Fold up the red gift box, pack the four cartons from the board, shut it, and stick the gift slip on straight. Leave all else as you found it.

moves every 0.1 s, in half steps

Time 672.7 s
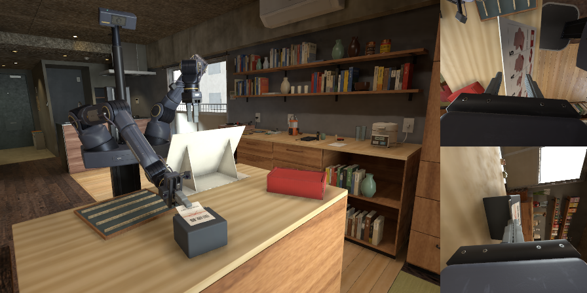C511 R475577428560527425514404477000e394506505 L469520528501600501446500584050e469449605

R498472496515500509500
R500466496515500509500
R501464493515500509500
R503462492512500508500
R500456496503500501500
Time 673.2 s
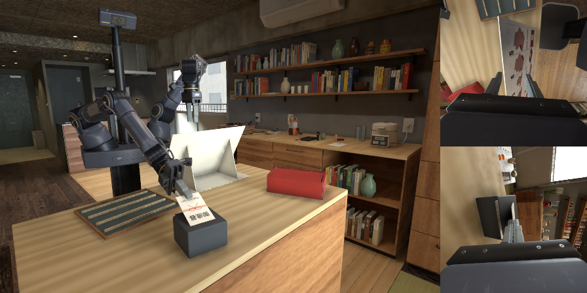C511 R476567426558541429522409465000e394496507 L469520528501600501446500584050e469449605

R496450502494500496500
R485426506491502493500
R475404512491500495500e474422511
R450408527e459406510
R427422538497500499500e443400508
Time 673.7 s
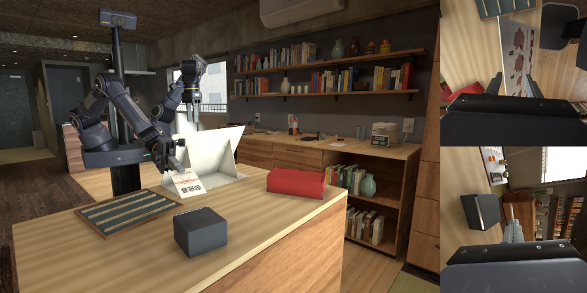C511 R469547431559534427518406471000e388479509 L469520528501600501446500584050e468449605

R416430543e432402508
R414434544e430412513
R414436544e428420519
R416436543502498499500e424424525
R414432544
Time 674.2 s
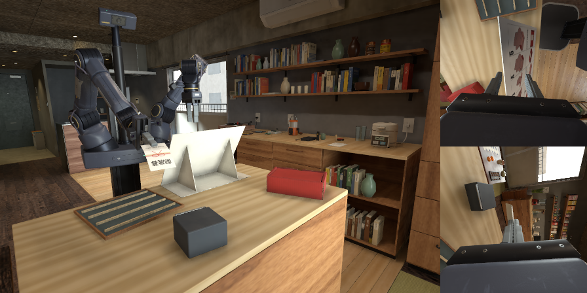C511 R449531441560534427518406471000e368454513 L469520528501600501446500584050e469449605

R414434544
R417434545
R416434543
R414434544
R412434544
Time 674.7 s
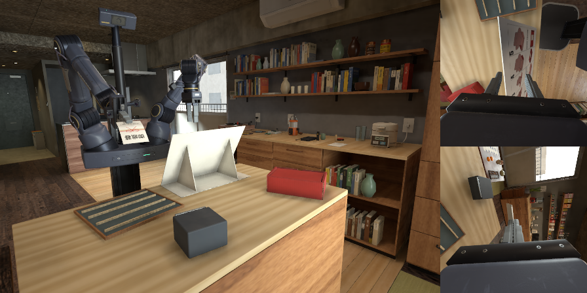C511 R424512454560534427518406471000e343438524 L469520528501600501446500584050e469449605

R412434544
R420438541
R452462526500498500500
R482486509
hold
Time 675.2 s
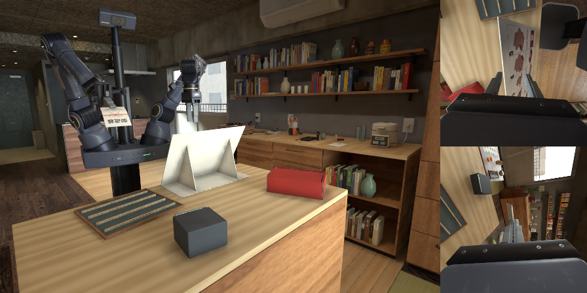C511 R411502461561534428518406471000e323433535 L468520528501600501446500584050e469449605

hold
hold
B498504498
B495512495
B491520492
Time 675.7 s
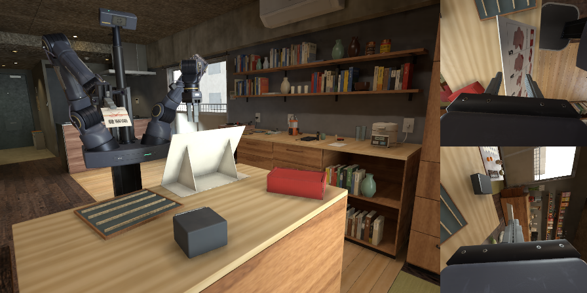C511 R411502462560534427518406471000e323433537 L469520529501600501447500585050e470449606

B487529488
B483537485
B480543482
B478548480
B475555477
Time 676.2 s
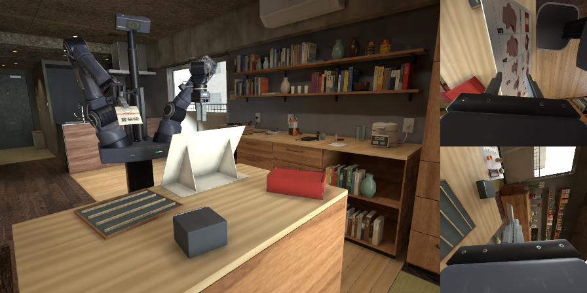C511 R416502480555534424516406470000e332433558 L478520543501600501453500588050e482449619

B473560475
B472563474
B472564474
B472564473
B472564473
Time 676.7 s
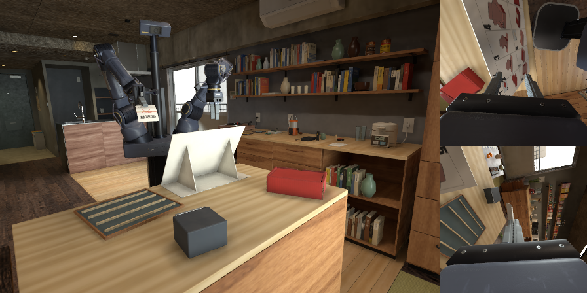C511 R425502503548534419513406468000e349433591 L492520561501600500460500592050e505449637

B472564473
B473560475
B475556477
B476552479
B479546481
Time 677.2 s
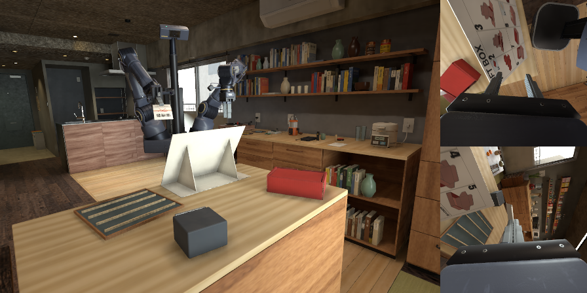C511 R436502526541534415510406467000e369433620 L508520577501600500469500595050e527449652

B483539484
B486532487
B489523490
B493514494
R494498500500500500500 B497507497
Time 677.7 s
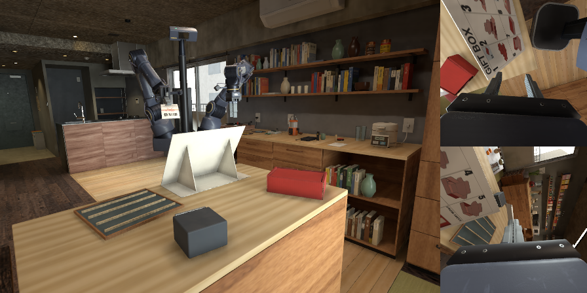C511 R442502538537534413509406467000e379433634 L517520585501600500473500596050e539449658

R496498502 B498506498
B495512495
B490523490
B485533487
B482542484
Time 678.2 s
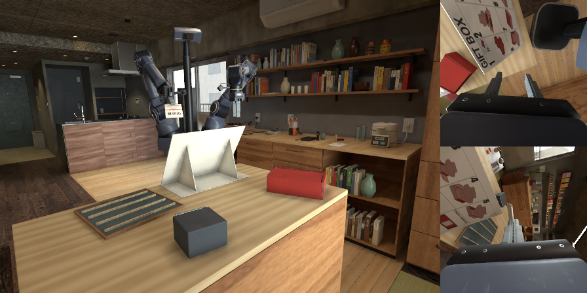C511 R445502543535534413508406467000e385433642 L521520589502600500476500597050e546449663

B479548481
B477553478
B475559476
B474562475
B474562475
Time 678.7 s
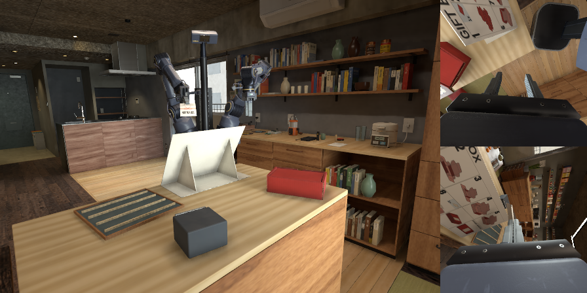C511 R459502563527534410505406466000e407433666 L539520602501600500484500599050e569449673

B474562475
B475559476
B476556477
B479549481
B482542484
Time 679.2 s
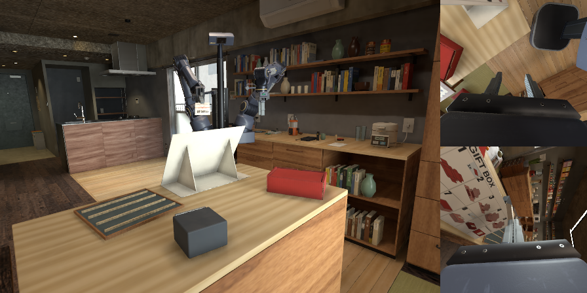C511 R476501581519534408503406466000e433433688 L559520614501600500492500600050e595449681

B485535486
B490524490
B493515493
B497507497
B501508497
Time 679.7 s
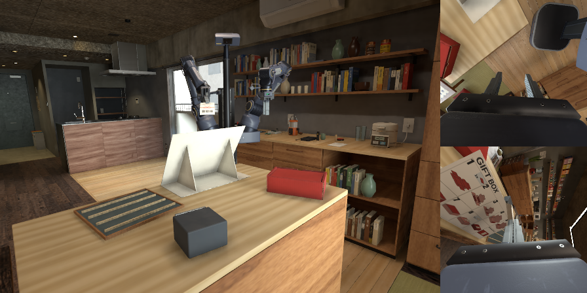C511 R482502588516534407501406466000e443433697 L566520618501600500496500600050e604449684

B503517493
B505528488
B506539484
B508548481
B509555478
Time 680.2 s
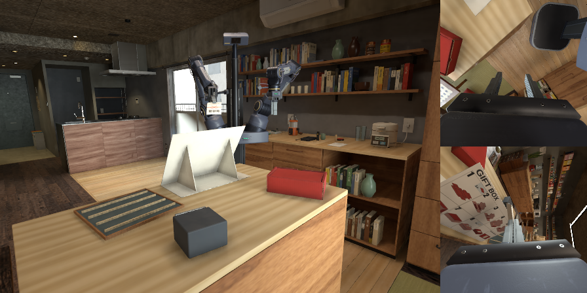C511 R492502587512534407500406466000e458433698 L577520613502600500501500600050e619449678

B511559476
B512565473
B511566473
B511568472
B511565473
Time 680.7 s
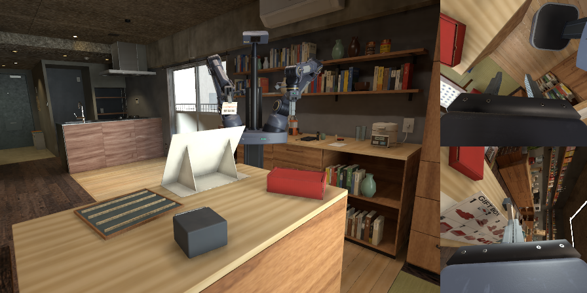C511 R515502584502534406496406466000e489433698 L602520601501600500511500599050e647449662

B511561475
R496500502 B510555477
B508547480
B506539484
B505529488
